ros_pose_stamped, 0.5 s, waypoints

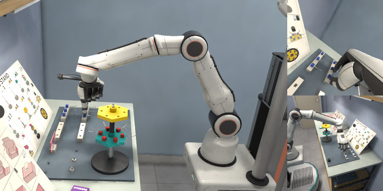R 656 -191 74, 0 -3 -100, 1 -100 3, 9, tips 22 45 177, 22 87 178, 9 62 105, -15 57 94, -30 55 85. Base. Camera 543 1111 721, -11 -91 -40, -99 8 9
pose: {position: {x: 0.6563, y: -0.1910, z: 0.0736}, orientation: {x: 1.000, y: 0.003, z: -0.001, w: 0.017}}
gripper: {position: 0.0086}
thumb: {thumb_x: 0.0216, thumb_y: 0.0449, thumb_z: 0.1767}
index: {index_x: 0.0223, index_y: 0.0875, index_z: 0.1780}
middle: {middle_x: 0.0089, middle_y: 0.0621, middle_z: 0.1054}
ring: {ring_x: -0.0146, ring_y: 0.0572, ring_z: 0.0936}
little: {little_x: -0.0301, little_y: 0.0553, little_z: 0.0847}
base: {forward: 0.0000, left: 0.0000, turn_left: 0.000}

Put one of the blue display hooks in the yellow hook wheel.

pose: {position: {x: 0.6604, y: -0.1903, z: 0.0442}, orientation: {x: 1.000, y: 0.003, z: 0.000, w: 0.017}}
gripper: {position: 0.0088}
thumb: {thumb_x: 0.0214, thumb_y: 0.0451, thumb_z: 0.1761}
index: {index_x: 0.0220, index_y: 0.0883, index_z: 0.1782}
middle: {middle_x: 0.0088, middle_y: 0.0622, middle_z: 0.1051}
ring: {ring_x: -0.0147, ring_y: 0.0573, ring_z: 0.0934}
little: {little_x: -0.0300, little_y: 0.0552, little_z: 0.0843}
base: {forward: 0.0000, left: 0.0001, turn_left: 0.000}
